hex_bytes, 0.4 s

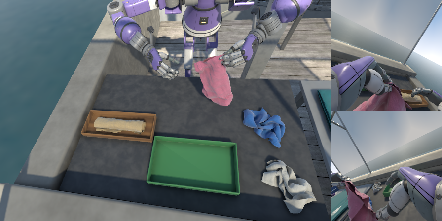R -13 577 587, 88 44 -15, -8 -17 -98, 70, tips 15 4 125, 21 89 126, 4 89 125, -13 90 121. L 176 511 548, -88 47 1, 7 11 99, 0, tips 14 -39 125, 23 -50 126, 5 -50 126, -13 -47 121. Base. Camera 1647, -9 85 52, 99 11 0

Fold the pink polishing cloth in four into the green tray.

8BC7499627848B389442B800800800800800800800800800800800800800800800800800800FFF800800800800800800800800800800800800800800800
